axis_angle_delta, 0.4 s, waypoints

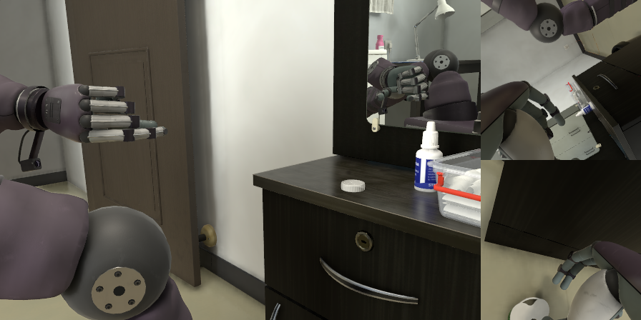R 521 -411 55, 2 -1 -100, 68 -73 3, 46, tips 15 11 139, 23 72 141, 6 73 140, -9 32 70, -22 32 63. L 552 -222 701, 81 -57 -13, 58 82 0, 30, tips 15 -9 140, 15 -75 141, 7 -35 80, -9 -32 70, -22 -32 62. Camera 93 -680 789, 81 54 -21, 55 -84 -4

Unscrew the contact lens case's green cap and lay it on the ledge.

right position: -0.2 0.0 -0.7; rotation: 0.02 0.27 -0.96 0.5; gripper: 4.6; thumb: 0.0 0.1 0.0; index: 0.0 0.0 0.1; middle: 0.0 0.0 0.1; ring: 0.0 0.0 0.0; little: 0.0 0.0 0.0
left position: 0.0 0.0 0.0; gripper: 3.0; thumb: 0.0 -0.1 0.0; index: 0.0 0.0 0.0; middle: 0.0 0.0 0.0; ring: 0.0 0.0 0.0; little: 0.0 -0.1 0.0
